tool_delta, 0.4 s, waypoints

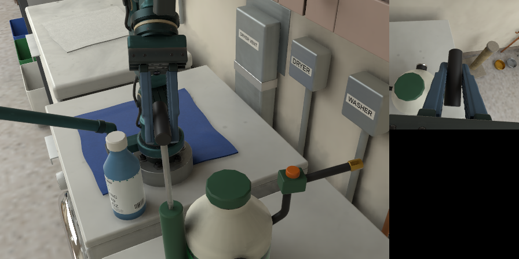R -60 343 455, 4 69 -72, -99 -9 -14, 21. Camera 702, -3 59 80, 100 4 0

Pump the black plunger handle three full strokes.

R459495540500502500479
